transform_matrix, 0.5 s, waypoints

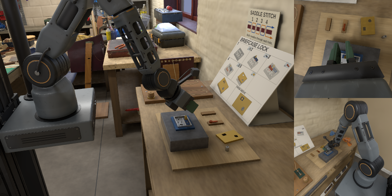R 534 -66 113, 70 18 -69, 26 -97 0, 17. Base. Camera 268 -790 507, 13 90 -42, 98 -17 -5
matrix: 0.666 0.257 0.701 0.534 0.178 -0.966 0.185 -0.066 0.725 0.002 -0.689 0.113; gripper: 0.017
base: 0.000 0.000 0.000

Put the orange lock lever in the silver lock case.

matrix: 0.519 0.729 0.447 0.592 0.545 -0.684 0.484 -0.051 0.659 -0.007 -0.753 0.107; gripper: 0.036
